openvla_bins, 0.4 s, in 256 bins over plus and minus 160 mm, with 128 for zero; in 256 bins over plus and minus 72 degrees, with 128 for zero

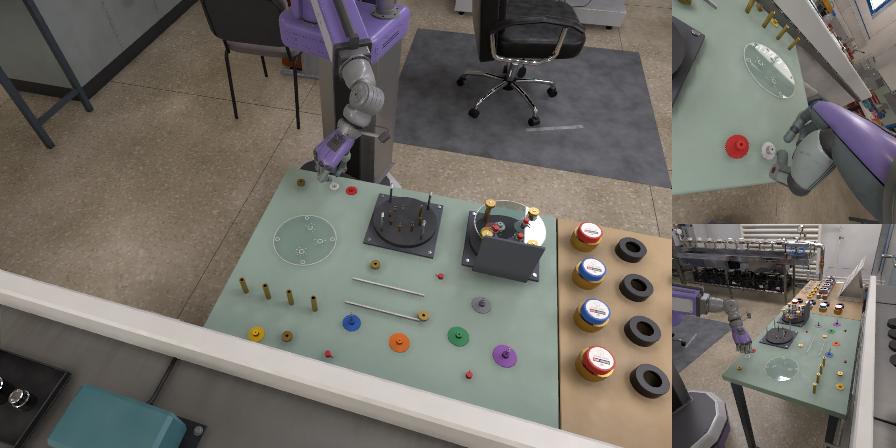R -9 -122 1166, -6 55 83, -73 54 -41, 1, tips 18 33 104, 18 62 104, 6 36 86, -8 31 79, -18 32 71. Base. Camera 852, -4 -63 -77

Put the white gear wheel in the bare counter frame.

128 129 130 128 128 128 2 128 128 128 128 128 128 128 128 128 128 128 128 128 128 128 128 128 128
